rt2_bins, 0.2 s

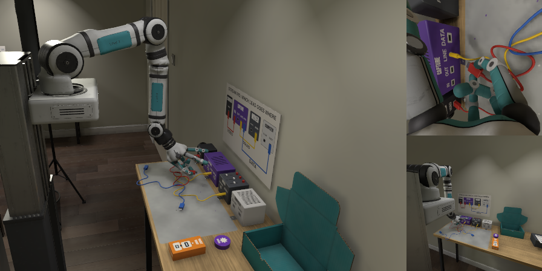R 546 83 50, 58 -21 -78, -41 76 -51, 90, tips 0 -124 124, 15 -8 147, -12 -17 93, -10 10 146, -112 -36 130. Base. Camera 178 -1149 745, 30 88 -37, 95 -30 5

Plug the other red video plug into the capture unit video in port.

0 138 152 129 129 127 157 133 128 128 128 128 128 128 128 128 128 128 128 128 128 128 128 128 128 128
